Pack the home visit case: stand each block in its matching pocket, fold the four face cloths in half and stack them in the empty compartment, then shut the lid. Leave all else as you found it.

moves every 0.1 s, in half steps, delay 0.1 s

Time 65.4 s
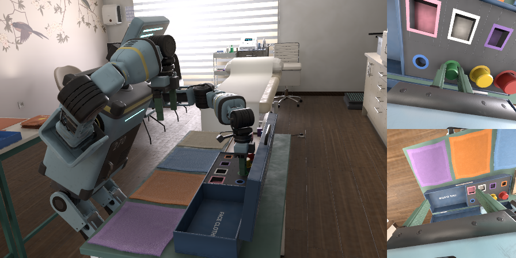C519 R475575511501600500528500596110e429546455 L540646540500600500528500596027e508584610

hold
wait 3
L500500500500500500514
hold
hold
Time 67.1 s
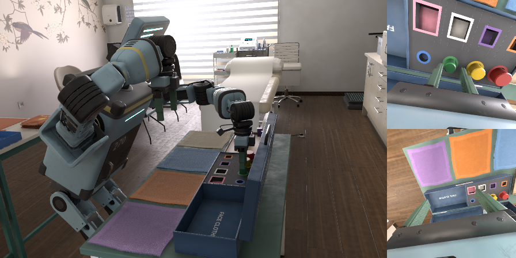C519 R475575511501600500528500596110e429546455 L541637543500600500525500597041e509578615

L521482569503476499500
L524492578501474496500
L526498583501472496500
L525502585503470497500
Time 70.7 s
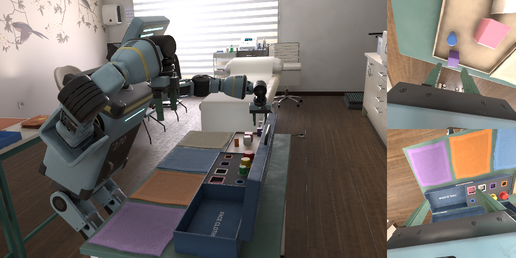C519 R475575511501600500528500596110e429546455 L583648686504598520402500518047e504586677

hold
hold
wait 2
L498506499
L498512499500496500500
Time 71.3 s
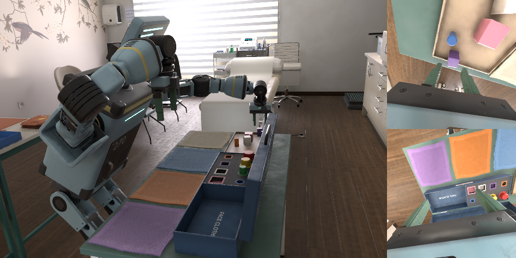C519 R475575511501600500528500596110e429546455 L583648686504598520401500517047e504586677

L498522499500494500500
L499530497500494500500
L499532497500496500500
L498532499
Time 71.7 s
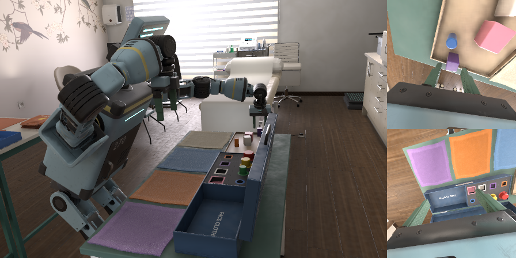C519 R475575511501600500528500596110e429546455 L583652686503598521401500514047e505588676

L500524500500498500500
L500516500
hold
hold
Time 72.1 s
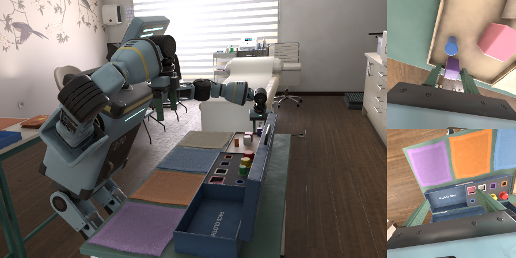C519 R475575511501600500528500596110e429546455 L583658686502598521401500512047e505591675

L500500500500500500495
hold
L500500500500500500495
hold
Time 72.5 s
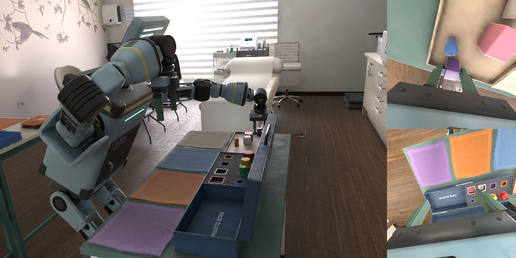C519 R475575511501600500528500596110e429546455 L583658686502598521401500512042e505591675

L500500500500500500495
hold
L500500500500500500495
hold
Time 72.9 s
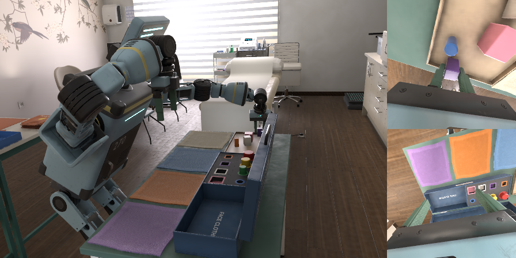C519 R475575511501600500528500596110e429546455 L583658686502598521401500512028e505591675

L500500500500500500495
hold
L500500500500500500495
L500500500500500500504
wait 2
L500492500
L500484500
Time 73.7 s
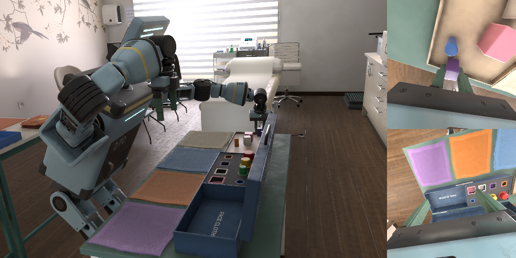C519 R475575511501600500528500596110e429546455 L583658686502598521401500512027e505591675

L500468500
L499456497
L493444489500506500500
L488440479500512500500e487460525
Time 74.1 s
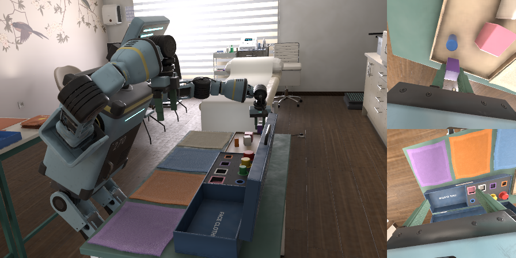C519 R475575511501600500528500596110e429546455 L583651685503598521401500512027e504588677

L483440464500516500500e482460528
L477442452499522502500e480464527
L472448441499526502500
L469458436499530502500
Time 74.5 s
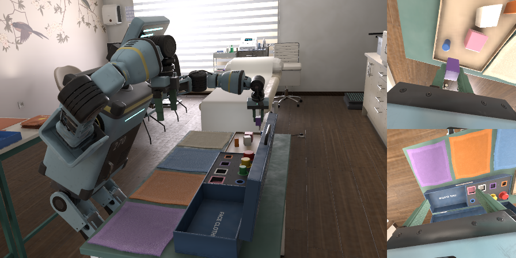C519 R475575511501600500528500596110e429546455 L579638678505598520403500525027e500579683

L467470431499532502500
L466480429500530500500
L464492426500530500500
L463498424499532502500
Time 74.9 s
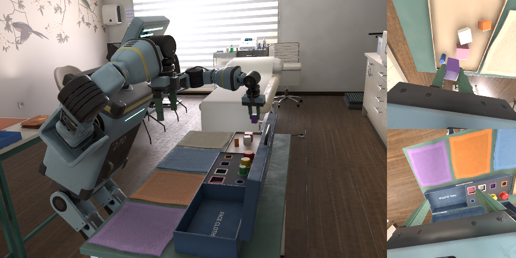C519 R475575511501600500528500596110e429546455 L571630661511598519413500549027e497575688

L464500422499532502500
L464500422497532501500e502492494
L463502424497532501500e503488492
L461500423500532500500
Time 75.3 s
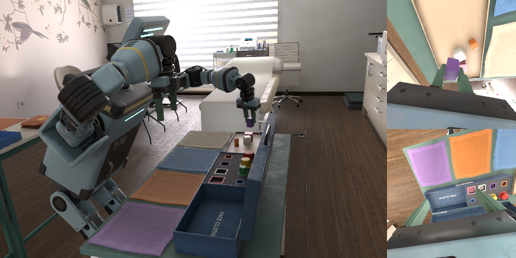C519 R475575511501600500528500596110e429546455 L563631643514598515428500569027e497574686

L462500421500532500500
L463502424499532502500
L463500424499532502500
L463500424500532500500
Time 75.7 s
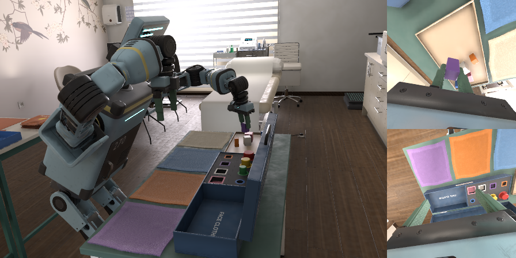C519 R475575511501600500528500596110e429546455 L556630628517598512445500583027e499573683

L462500421500532500500e516488467
L462498421498532499500e517490464
L463498424498532499500e518494462
L463502424499532502500e516490459
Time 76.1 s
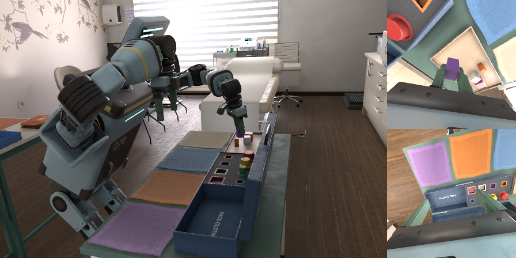C519 R475575511501600500528500596110e429546455 L546630609520598507470500595027e504571674

L463500424499532502500
L461500423500532500500
L462498421500532500500
L463502424500532500500
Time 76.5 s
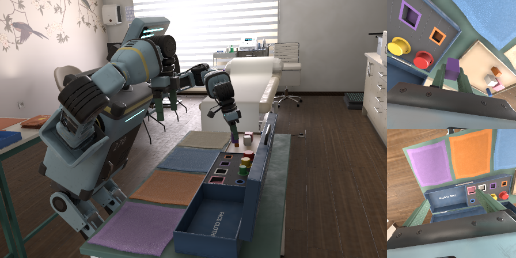C519 R475575511501600500528500596110e429546455 L538630591521598502494500600027e508570664

L463500424498532499500
L463500424500532500500
L465504431499528502500e509494444
L470510441499522502500
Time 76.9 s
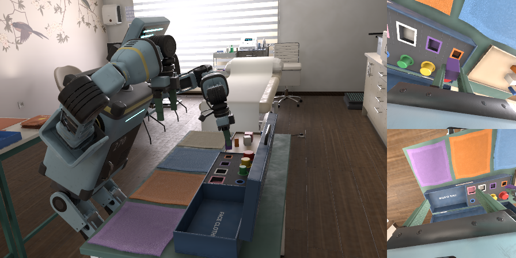C519 R475575511501600500528500596110e429546455 L530631574521598497519499598027e510569651

L479518457498516499500
L485528469498510499500
L491530482
L494528492
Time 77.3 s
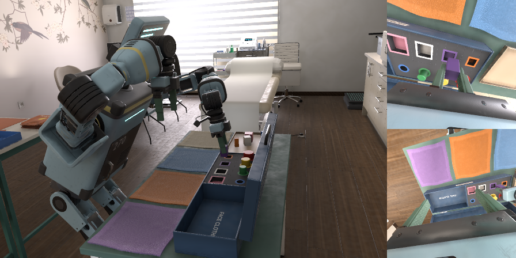C519 R475575511501600500528500596110e429546455 L525635565520598494529500596027e512572645

L498520495
L499512497
hold
L500502500
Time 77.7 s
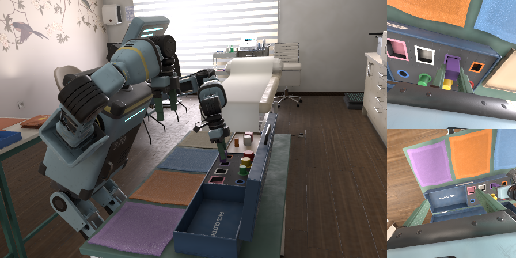C519 R475575511501600500528500596110e429546455 L525639564520598494529500596027e512573644

hold
hold
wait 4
L503500499
L504500499
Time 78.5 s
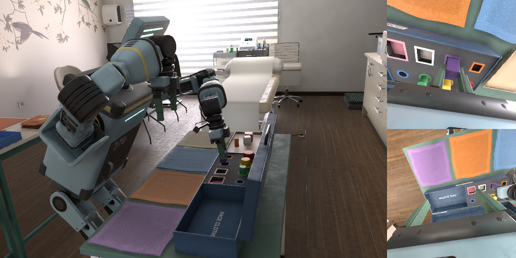C519 R475575511501600500528500596110e429546455 L525639564520598494529500596027e512573644

L505502498
L505504498
L503506499
L503508499
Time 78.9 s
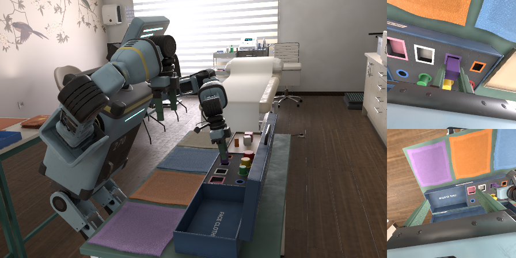C519 R475575511501600500528500596110e429546455 L526640564520598494529500596027e512574644

L500510500
L500510500
L500510500
L500510500
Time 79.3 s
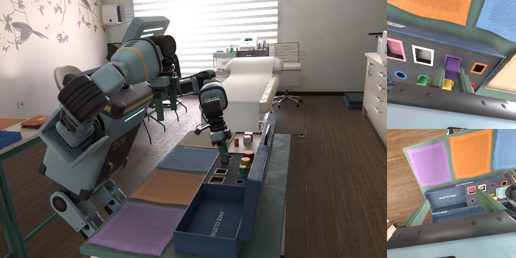C519 R475575511501600500528500596110e429546455 L526642564520598494529500596027e512575643

L500510500
L500510500
L500508500
L500508500
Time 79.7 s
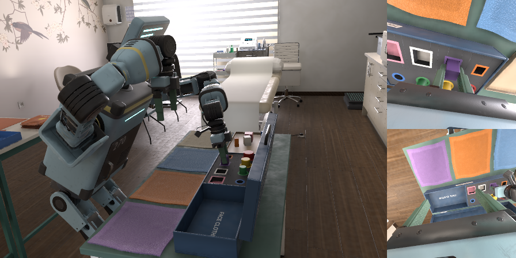C519 R475575511501600500528500596110e429546455 L526644564520598494529500596027e512576643

L500510500
L500510500
L500508500
L500500500
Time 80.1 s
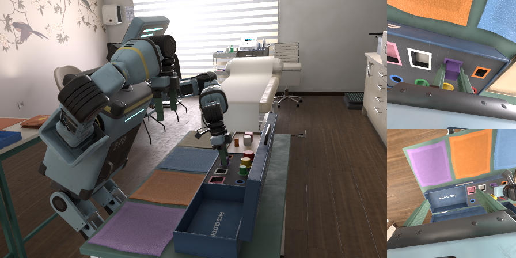C519 R475575511501600500528500596110e429546455 L526646564520598494529500596027e513577643

hold
hold
hold
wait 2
L500500500502500501514
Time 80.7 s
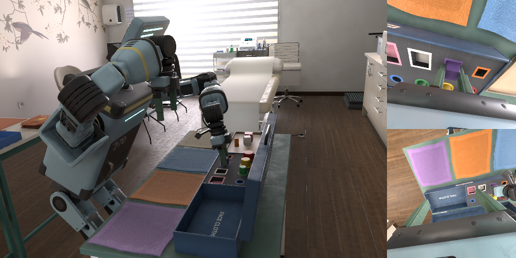C519 R475575511501600500528500596110e429546455 L526646564520598494529500596027e513577643

hold
hold
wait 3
L500494500
L500486500
